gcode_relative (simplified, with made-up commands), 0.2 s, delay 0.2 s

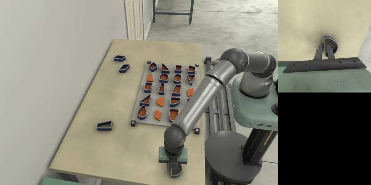R 438 529 25, 0 0 -100, -100 -9 0, 15. Base. Camera 441 1004 915, 17 -70 -69, -98 -19 -5

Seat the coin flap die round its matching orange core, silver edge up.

G91 G1 X0.0 Y-0.1 Z-0.4 A0.0 B0.0 C0.0 S0.4
